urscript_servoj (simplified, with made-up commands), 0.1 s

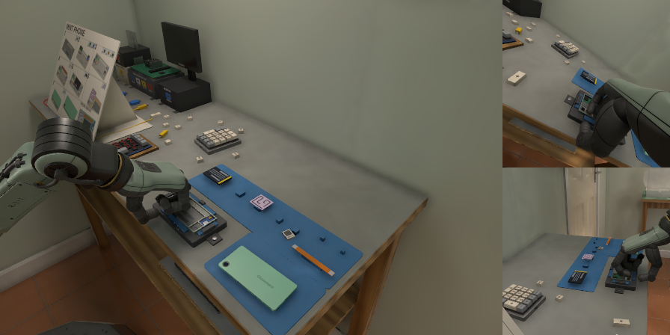R joints 60 -12 138 29 -96 -32, 343 -220 8, 6 5 -100, 96 -27 4, 8, tips 22 36 129, 25 74 125, 8 52 89, -13 48 80. Torso joints 555. Camera 40 -660 461, 67 48 -56, 58 -82 -2
servoj([1.0424, -0.2061, 2.4024, 0.5030, -1.6817, -0.5532])
rq_move(236)
set_thumb([0.022, 0.036, 0.129])
set_index([0.025, 0.074, 0.125])
set_middle([0.008, 0.052, 0.089])
set_ring([-0.013, 0.048, 0.080])
set_torso([0.555])

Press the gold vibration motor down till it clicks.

servoj([1.0273, -0.1871, 2.4134, 0.4728, -1.7347, -0.5259])
rq_move(226)
set_index([0.022, 0.082, 0.136])
set_torso([0.553])
